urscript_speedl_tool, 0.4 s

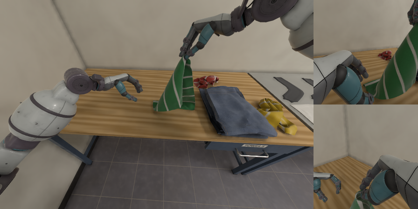R 118 159 454, -53 85 -6, -37 -16 91, 0, tips 21 47 153, 32 63 155, 5 58 153. L -107 355 435, 64 76 -5, -27 16 -95, 46, tips 21 -25 154, 30 -91 154, 6 -91 155. Base. Head 5 45. Camera 1326, 0 71 71, 100 0 0

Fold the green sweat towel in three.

speedl(in_tool([0.080, -0.011, -0.090, -0.13, 0.27, 0.13]), a=5) # right
rq_move(254) # right
set_thumb([0.000, 0.000, 0.000]) # right
set_index([0.000, 0.000, 0.000]) # right
set_middle([0.000, 0.000, 0.000]) # right
speedl(in_tool([0.034, 0.047, -0.010, 0.18, 0.32, -0.16]), a=5) # left
rq_move(157) # left
set_thumb([0.000, 0.000, 0.000]) # left
set_index([0.000, 0.000, 0.000]) # left
set_middle([0.000, 0.000, 0.000]) # left
set_base([0.000, 0.000, 0.000])
set_head([0.00, 0.00])
